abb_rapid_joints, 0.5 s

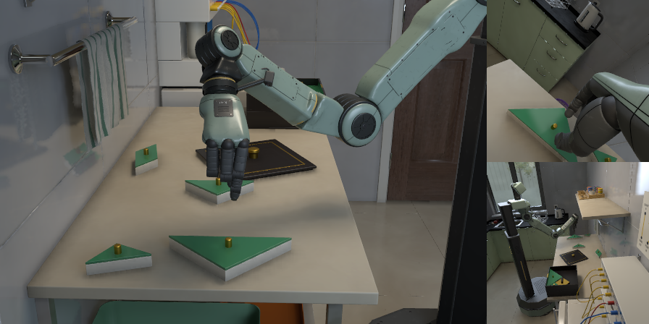R joints 9 39 87 38 -111 -57, 689 23 936, 1 -1 -100, 40 92 0, 19, tips 19 30 149, 20 83 151, 8 52 89, -13 48 80. Torso joints 572. Base. Camera 1129 875 1332, -45 -83 -34, -88 48 0
MoveAbsJ [9.4,39.2,87.0,38.2,-110.6,-57.4], vmax, fine, tool0;
g_MoveTo 18.9;
Set_thumb [19.2,29.7,148.9];
Set_index [19.7,82.9,150.5];
Set_middle [8.3,52.5,89.1];
Set_ring [-13.3,48.1,79.5];
Set_torso [571.6];
Set_base [0.0,0.0,0.0];

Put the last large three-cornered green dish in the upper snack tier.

MoveAbsJ [6.7,41.0,72.6,37.5,-103.3,-68.6], vmax, fine, tool0;
g_MoveTo 18.8;
Set_thumb [19.1,29.0,148.9];
Set_index [19.4,82.5,150.4];
Set_middle [7.5,51.9,88.6];
Set_ring [-13.3,48.1,79.6];
